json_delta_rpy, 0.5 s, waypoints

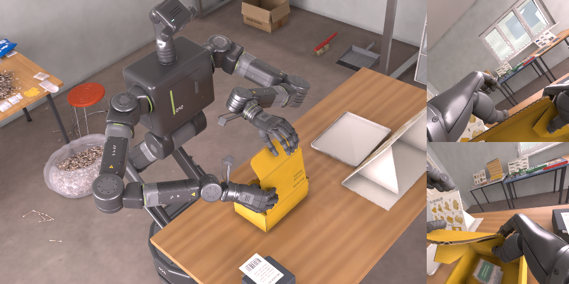R 530 -55 163, -1 85 -53, 100 1 0, 3, tips 10 28 124, 20 44 123, 4 47 123, -14 48 122, -28 49 110. L 521 2 291, 61 -4 -79, -79 5 -61, 58, tips 15 -11 125, 21 -84 125, 4 -84 125, -12 -84 122, -28 -87 109. Base. Camera 1273 -872 1381, -58 47 -66, 70 71 -11

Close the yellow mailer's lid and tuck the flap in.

{"right": {"position": {"x": 2.2, "y": -1.1, "z": -1.0}, "rotation": {"roll": 0.1, "pitch": 0.2, "yaw": -0.4}, "grip": 0.00, "thumb": {"thumb_x": 4.5, "thumb_y": 41.0, "thumb_z": -19.0}, "index": {"index_x": -1.9, "index_y": -17.2, "index_z": -10.3}, "middle": {"middle_x": 0.3, "middle_y": -3.9, "middle_z": -2.3}, "ring": {"ring_x": 2.8, "ring_y": -8.5, "ring_z": -4.1}, "little": {"little_x": 1.1, "little_y": -2.5, "little_z": -0.9}}, "left": {"position": {"x": -3.7, "y": -1.0, "z": -26.5}, "rotation": {"roll": 1.1, "pitch": 16.1, "yaw": -0.2}, "grip": 0.66, "thumb": {"thumb_x": -0.3, "thumb_y": 6.2, "thumb_z": -1.1}, "index": {"index_x": -0.2, "index_y": -0.3, "index_z": 0.0}, "middle": {"middle_x": 0.0, "middle_y": -0.7, "middle_z": 0.0}, "ring": {"ring_x": 0.0, "ring_y": -0.2, "ring_z": 0.0}, "little": {"little_x": -0.1, "little_y": 0.0, "little_z": 0.0}}, "base": {"forward": 0.1, "left": 0.0, "turn_left": 0.0}}
